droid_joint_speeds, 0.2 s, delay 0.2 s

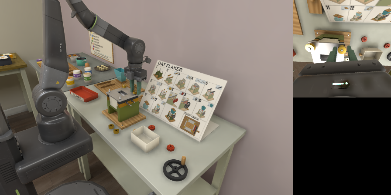R joints 6 21 102 0 58 -15, 435 -105 1019, 0 0 -100, 15 -99 0, 33. Torso joints 477. Base. Camera -84 -776 1431, 59 66 -47, 76 -66 2

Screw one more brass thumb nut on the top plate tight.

[0.01, 0.01, -0.01, 0.01, 0.01, -2.26, 0.70, 0.000, 0.000, 0.000, 0.00]
